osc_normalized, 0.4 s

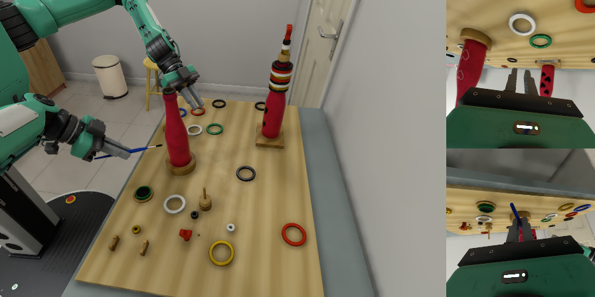R 469 -23 89, 65 24 -72, -35 94 0, 8. L 635 177 120, 60 -51 -61, 65 76 -1, 16. Base. Camera 763 -465 542, -5 73 -69, 100 8 1

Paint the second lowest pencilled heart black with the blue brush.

[0.069, 0.093, -0.141, 0.000, 0.000, 0.000, 1.00, 0.000, 0.000, 0.000, 0.000, 0.000, 0.000, 0.71, 0.000, 0.000, 0.000]
